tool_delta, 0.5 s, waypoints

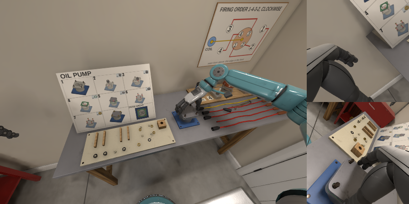R 187 416 360, 0 100 0, -97 0 -24, 96, tips 15 -10 124, 21 103 125, 4 104 125. L -473 330 116, 0 100 0, 25 0 -97, 96, tips 15 12 123, 21 -106 124, 4 -106 125. Base. Head -14 44. Camera 481, 0 70 71, 100 0 0

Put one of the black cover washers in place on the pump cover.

R500500466t500500500i500500500m500500500 L500500500
